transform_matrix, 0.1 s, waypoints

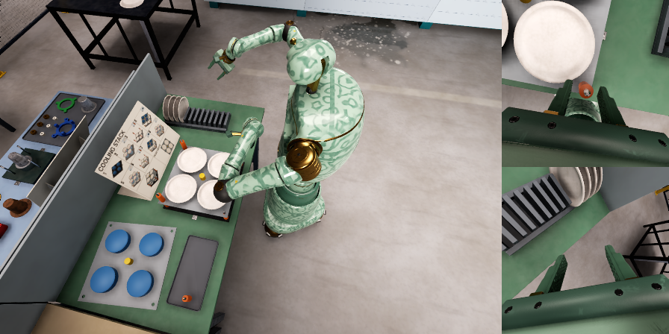R 554 -377 243, 65 0 -76, 70 -39 59, 63. L 345 47 144, 36 -2 -93, -5 -100 0, 42. Base. Camera 162 669 1127, 10 -48 -87, -99 -16 -2
right matrix: 0.293 0.705 0.646 0.554 0.922 -0.387 0.003 -0.377 0.252 0.595 -0.763 0.243; gripper: 0.063
left matrix: 0.932 -0.050 0.358 0.345 -0.045 -0.999 -0.022 0.047 0.359 0.004 -0.933 0.144; gripper: 0.042
base: 0.000 0.000 0.000

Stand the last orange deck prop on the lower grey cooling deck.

right matrix: 0.291 0.700 0.652 0.554 0.922 -0.387 0.003 -0.376 0.254 0.601 -0.758 0.243
left matrix: 0.935 -0.050 0.352 0.371 -0.046 -0.999 -0.021 0.082 0.353 0.003 -0.936 0.193
